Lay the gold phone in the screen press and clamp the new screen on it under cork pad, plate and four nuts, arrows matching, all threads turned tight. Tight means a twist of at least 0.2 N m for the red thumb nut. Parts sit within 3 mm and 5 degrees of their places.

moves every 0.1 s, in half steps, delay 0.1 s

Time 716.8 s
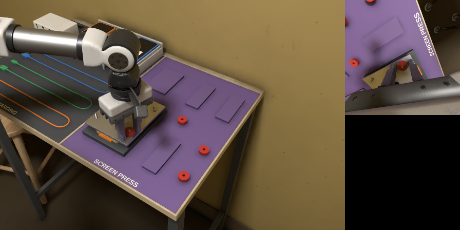C544 R479644384500600500431500427033e388580382

R500500500500374500500
R500500500500374498500
R500500500502372500500
R500500500502372500500
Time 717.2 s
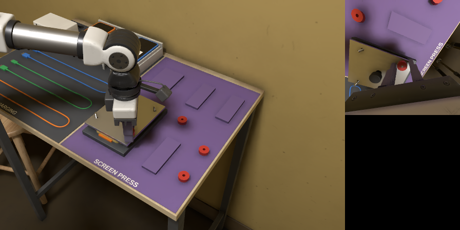C544 R479644384500600500514500401033e389576381

R500500500500374500500e500486498
R500500500500374498500
R500500500500374498500
R500500500500372500500
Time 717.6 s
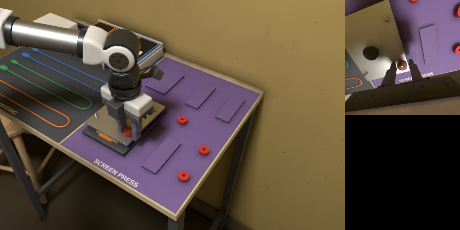C544 R479644384500600500586500449033e389573381

R500500500500372500500
R500500502500374500500
R500500500500374500500
R500498500502374500500
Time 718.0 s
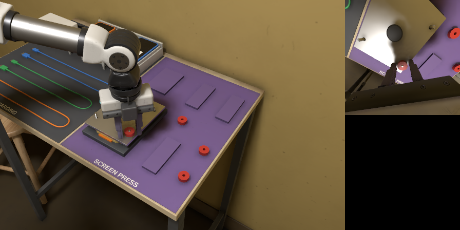C544 R479644384500600500597500525033e390568380

R500500500502372500500
R500500500500380498485e505482495
R500500500500420498500
R498500500500466500500
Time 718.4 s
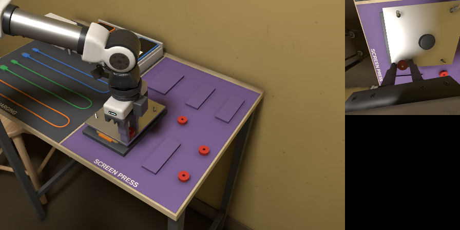C544 R479644384500600500534500594033e392562379

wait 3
R500500500500500500500
R500500500500500500490
hold
hold
R498500500500550500500
R500500500500600500500
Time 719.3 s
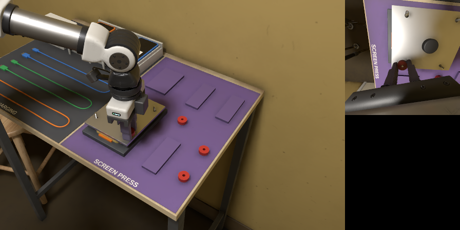C544 R479644384500600500527500596024e392562379

R500500500500626502500
R500500500500626502500
R500500500500626502500e495530507
R500500500500628502500
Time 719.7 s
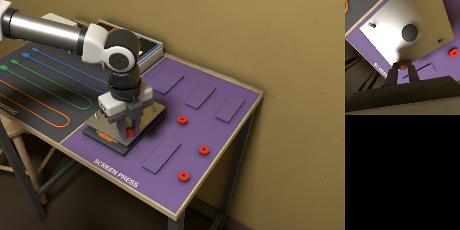C544 R479644384500600500587500549024e390566380

R500500500500628502500
R500500500498626502500
R500500500498626502500
R500500500500628502500
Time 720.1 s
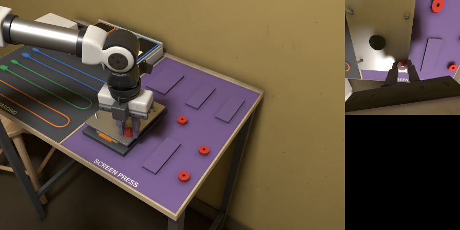C544 R478644384500600500593500463024e389571381

R502500500500628500500e497528505
R502500500500628500500
R502500500500626500500
R502500500500626502500
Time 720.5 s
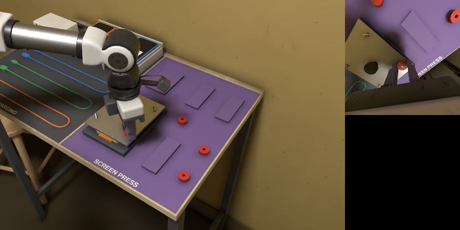C544 R478644384500600500528500404024e389576381

R502500500500628502500
R502500498500628500500
R502500498500628500500
R502500498500628500500e500520502
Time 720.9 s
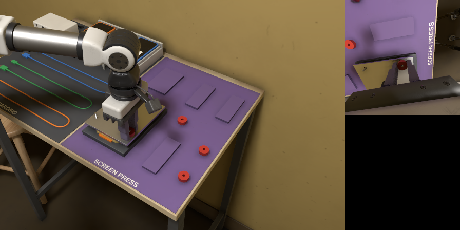C544 R478644384500600500442500418024e388579382

R502500498500628500500
R502500498500626500500
R502500498500626502500
R502500498500628502500
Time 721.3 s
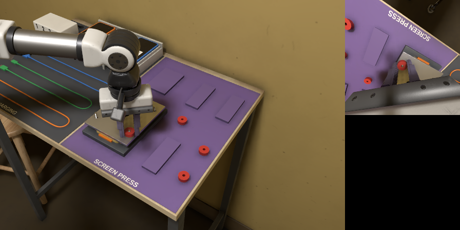C544 R479644384500600500400500494024e388582382

R501500496500628502500e500514502
R499500496498628502500
R500500498498628502500
R500500498500620502510
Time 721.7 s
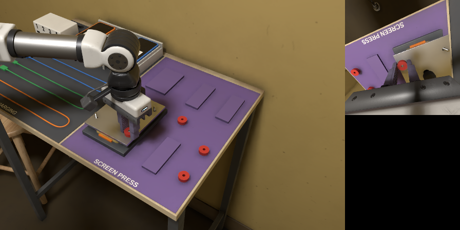C544 R479644384501600500433500575024e388585382

R500498498500578502509
R500498498500534502500
hold
R500500498500502500500
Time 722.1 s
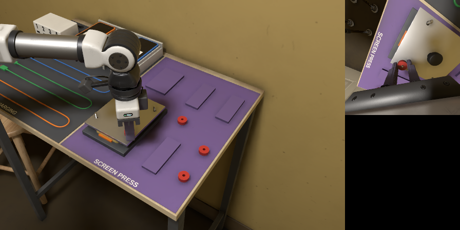C544 R479644384500600500485500599031e388586382

hold
hold
hold
hold
R500500500500450500500
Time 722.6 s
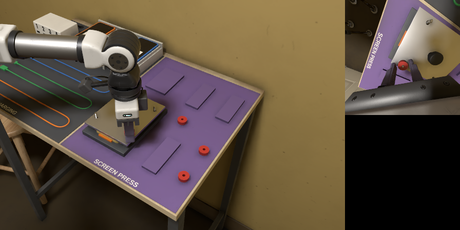C544 R479644384500600500486500599033e388586382

R500500500500400500500
R500500500500376500500e500494500
R500500500500374500500
R500500500500374498500
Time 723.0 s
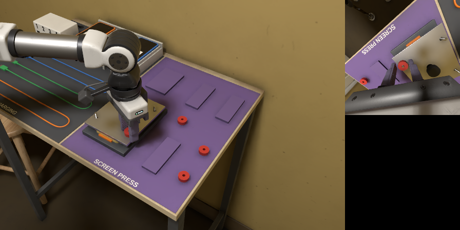C544 R479644384500600500436500577033e388584382

R500500500500374498500
R500500500500374500500
R500500500500372500500
R500500500500372500500
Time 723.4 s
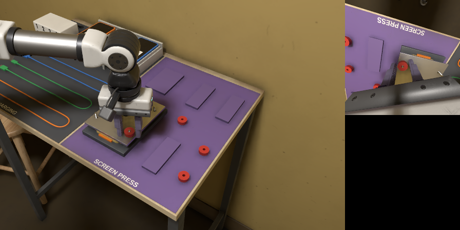C544 R479644384500600500400500498033e388582382

R500498500500374500500
R500498500500374500500e502490500
R500500500502374498500
R500502500502374498500
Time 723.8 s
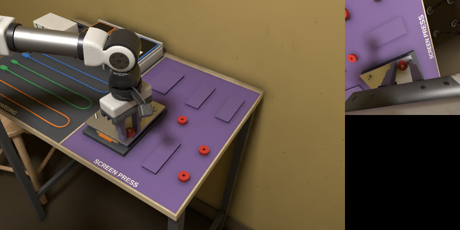C544 R479643384500600500439500421033e389579382

R500500500500374500500
R500500500500374500500
R500500500500374498500
R500500500500374498500
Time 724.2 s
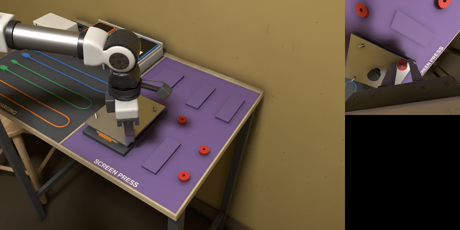C544 R479644384500600500524500403033e389576382

R500498502500374500500
R500500500500374500500
R500500500500374500500
R498500500500372500500
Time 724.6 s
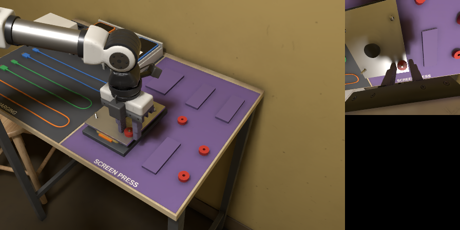C544 R479644384500600500591500458033e390572381

R500498500502372500500
R500500500502374500500e501480496
R500500500500374498500
R500500500500374498500
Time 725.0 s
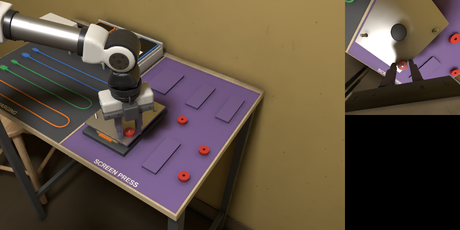C544 R479644384500600500589500545033e390567380

R500500500500382500485
R500500500500422500500
R500500500500466500500
R500500500500492500500
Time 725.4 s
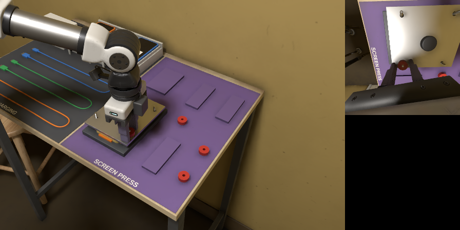C544 R479644384500600500533500594031e392562379

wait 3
R500500500500500500490
hold
hold
R500500500500550500500
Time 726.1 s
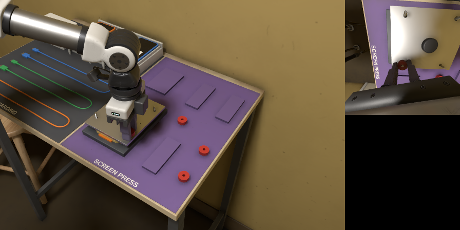C544 R479644384500600500530500596024e392562379

R500500500500598500500
R500500500500624500500
R500500500500624500500e491530506
R500500500500626502500
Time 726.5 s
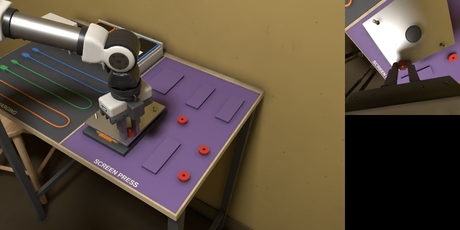C544 R479644384500600500582500557024e391565379

R500500500500626502500
R500500500500626500500
R500500500500626500500e493528504
R500500500500626502500
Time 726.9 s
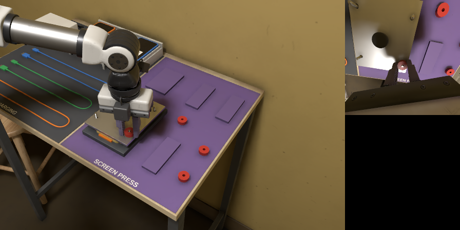C544 R479644384500600500596500472024e389570380

R502500500500626502500
R502500500500626502500
R502500500500626502500
R502500500500626502500e499522504
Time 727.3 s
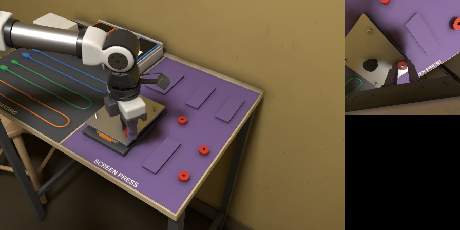C544 R478644384500600500539500408024e389575381

R502500500500626502500
R502500498500626500500
R502500498500626500500
R502500498500626500500
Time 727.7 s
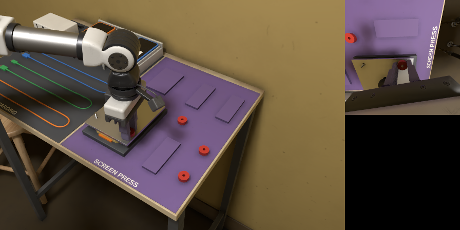C544 R478644384500600500453500412024e388579382

R502500498500626500500
R502500498500626502500e498516502
R502500498500626502500
R502500498500626502500
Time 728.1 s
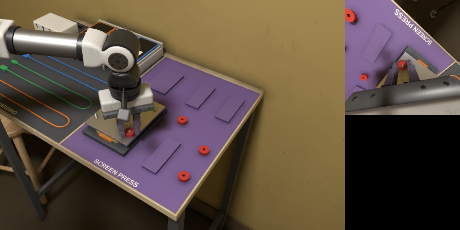C544 R479644384500600501402500481024e388581382

R502500498498626502500
R502498498498626502500
R502498498498626502500e503518503
R500498498500626502500
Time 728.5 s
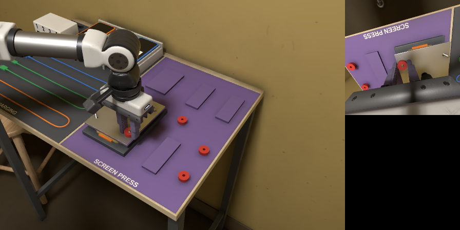C544 R479644384500600500424500565024e388584382

R500498498500618500510
R500498498500578500509
R500498498500534500500
hold
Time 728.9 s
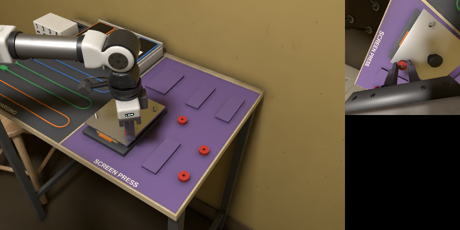C544 R479644384500600500481500598024e388586382

R500498498500502500500
hold
hold
hold
hold
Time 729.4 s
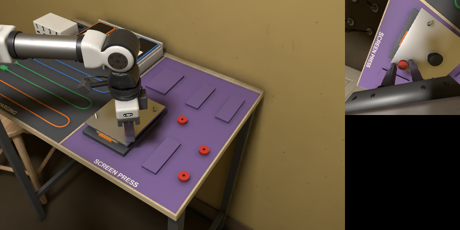C544 R479644384500600500483500598033e388586382

R502482502500472500504
R507466503500442500500
R519460510500416500500
R529468518500402500500
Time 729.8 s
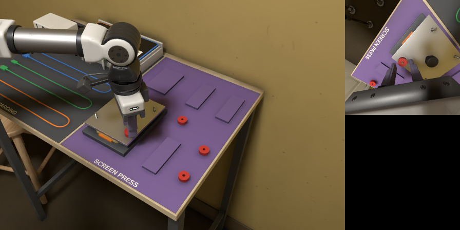C544 R479639384500600500458500591033e389584382

R538480524500394500500
R540492524500394500500
R542498526500394500500
R540500526500392500500
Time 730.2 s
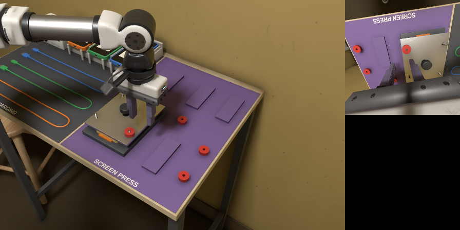C544 R487636389500600500408500538037e396579385

R540502524500392498500
R540500524502394498500
R540500524502394500500
R540500526502394500500
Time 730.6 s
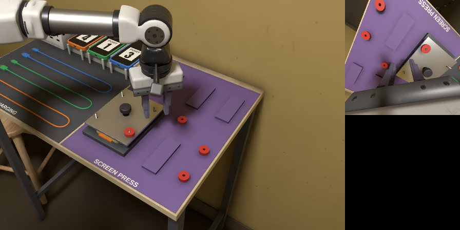C544 R496636394500600500407500464037e405576387

R540500526502394500500
R540500526500394498500
R540504524500392498500
R540510524502392498500
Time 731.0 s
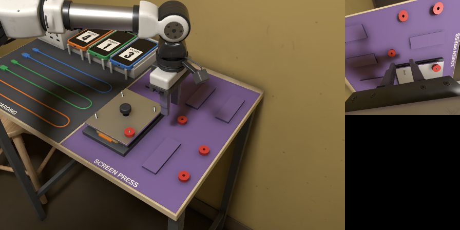C544 R504636399500600499457499410037e414573388

R538522523502394500500
R531532520502398500500
R517536511500420500500
R507534505500444498500
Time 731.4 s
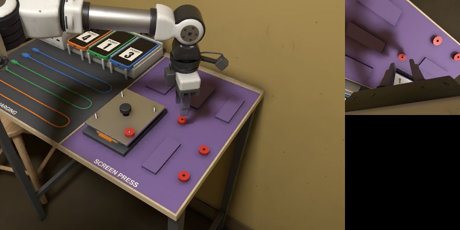C544 R511641404499600500529500404037e422573388

R500522502502470498500
R500510500502486500500
hold
hold
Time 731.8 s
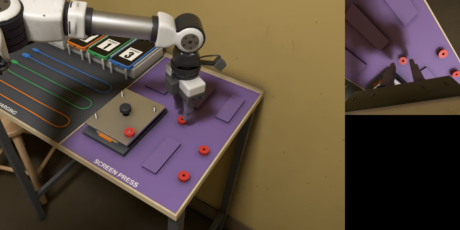C544 R511645404500600500547500412037e423574388

hold
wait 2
R500520498
R499536496
R499538496
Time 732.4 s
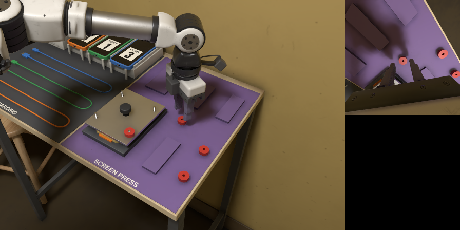C544 R511646404500600500547500412037e423575389

R500528500500500500481
R500516500
R500508500
hold
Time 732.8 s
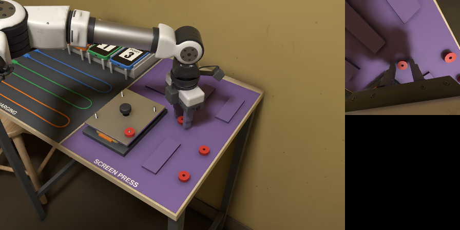C544 R511652404500600500547500412037e424578389

hold
hold
hold
hold
R500476500500488500490
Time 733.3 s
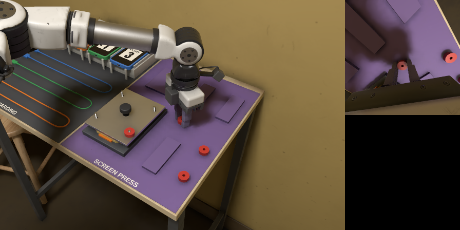C544 R511652404500600500547500412025e424578389

R498452500500470500500
R493434504500434500500
R485434507500402500500
R469446517500386498500
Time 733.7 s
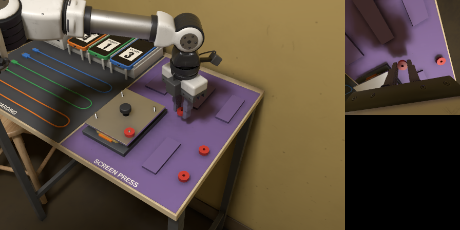C544 R510642404500600500573500431025e423573388

R454464522500384498500
R442484527500382500500
R440496527500382500500
R441502529500382500500
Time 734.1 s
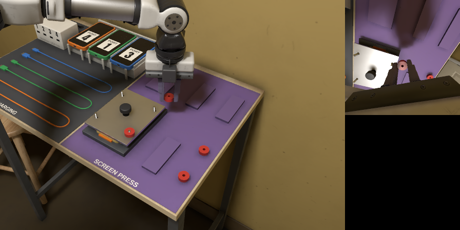C544 R501636409500600500600500508025e416565386

R441504529500382500500e453496490
R439502530500382500500e453502490
R437504530500384500500
R433502531500384500500
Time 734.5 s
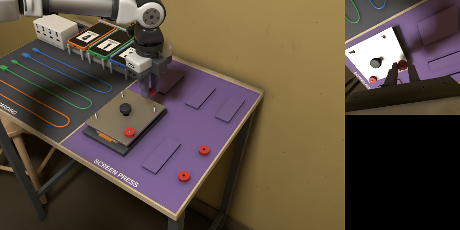C544 R488637414500600500561500579025e406563384

R433502531502388500500
R442502527502420500500
R457502520500458500500
R476500511500484500500
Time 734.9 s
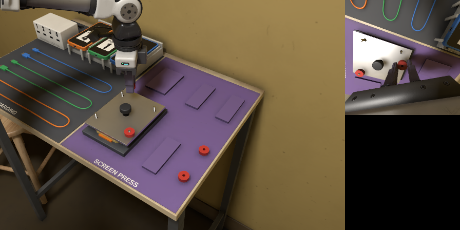C544 R476637420500600500499500600025e399558380

R489500506500494500500
hold
hold
R500500500500500500500
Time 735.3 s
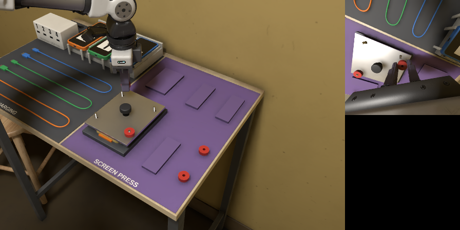C544 R474637421500600500495500600025e397558379

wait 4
R498500500
R494502499
R491504498
R491506496
R491506496
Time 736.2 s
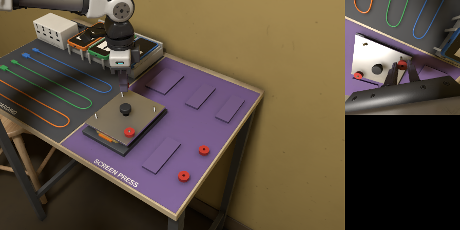C544 R472638421500600500495500600025e396558379

R491506496
R491506498
R496508499
R498510500
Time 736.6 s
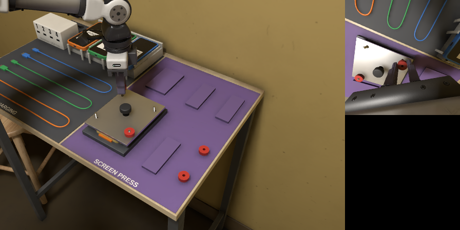C544 R471639421500600500495500600025e394558378

R500512500
R500512500
R500512500
R500512500
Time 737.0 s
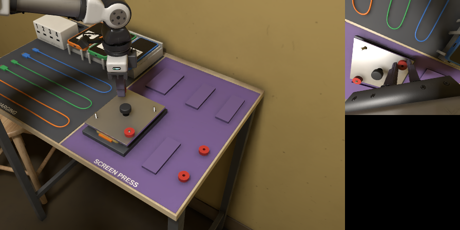C544 R471641421500600500495500600025e394559379

R500512500
R500508500
R500504500
hold
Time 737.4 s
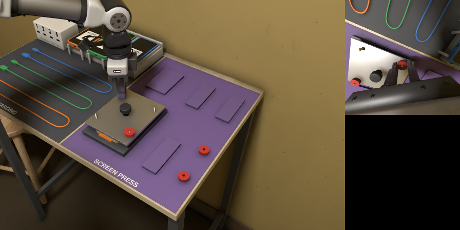C544 R471643421500600500495500600025e394560379

hold
R500502500500548500500
R500502500500598502500
R500502500500622502500
R500502500500624502500
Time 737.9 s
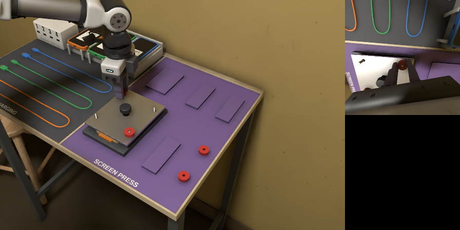C544 R471643421500600500537500593025e394562379

R500502500498626500500e489532506
R500502500498626500500
R500502500498626500500
R500502500500626502500
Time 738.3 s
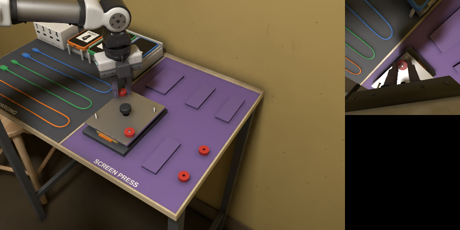C544 R471643421500600500595500531025e392568381

R502502500500626502500
R502502500498626502500
R502502500498624502500
R502502500498624500500
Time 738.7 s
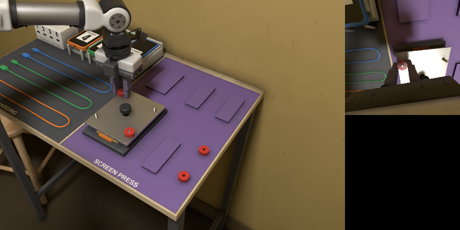C544 R471643421500600500584500446025e390572381

R502502500500624500500
R502502500500626500500
R502502500500626500500
R502502500500624502500
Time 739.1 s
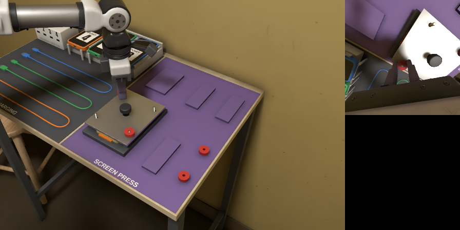C544 R470643421500600500511500401025e390575382

R502502500498624502500e501522504
R502502498498626502500
R503502497498626500500
R502502498498624500500
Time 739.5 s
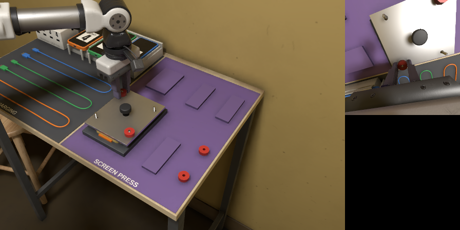C544 R471643421500600500430500428025e389579382

R502502498498624500500
R502502498498624500500
R502502498498626502500
R502502498498626502500
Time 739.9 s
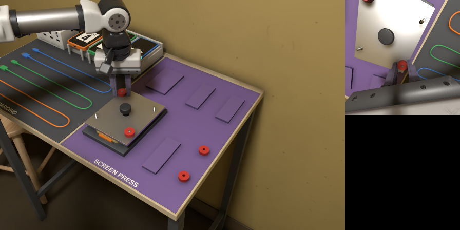C544 R471643421501600501400501508025e389581382

R502502498498626502500
R502502498498616502510
R502502498498578502508
R502502498500534502500
